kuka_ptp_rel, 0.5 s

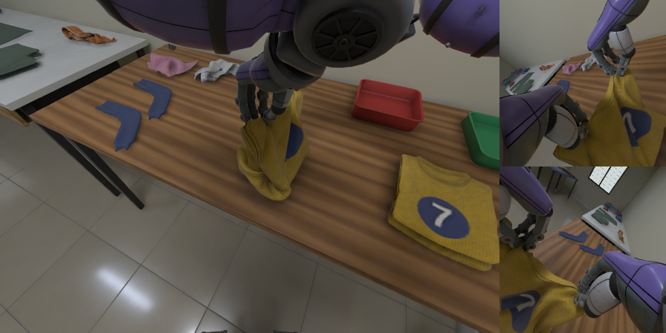R joints 128 42 -84 85 110 -64 -26, 587 -99 216, 2 4 -100, 40 92 5, 0, tips 19 44 121, 22 59 126, 6 56 126, -13 50 122. L joints 148 10 -98 112 81 -102 126, 461 -27 217, 4 3 -100, -88 -47 -5, 0, tips 16 -49 120, 22 -61 126, 5 -57 125, -13 -51 122. Torso joints 342. Base. Head 0 52. Camera 186 0 435, 62 0 -78, 0 -100 0

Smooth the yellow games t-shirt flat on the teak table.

R: PTP_REL {A1 1.43, A2 1.78, A3 1.57, A4 0.44, A5 0.70, A6 -1.91, A7 0.91}
L: PTP_REL {A1 1.66, A2 -0.95, A3 2.11, A4 -1.65, A5 0.79, A6 -0.94, A7 -3.10}
L: SET_thumb({thumb_x 0.3, thumb_y -1.0, thumb_z -0.4})
L: SET_middle({middle_x -0.5, middle_y 1.0, middle_z -0.5})
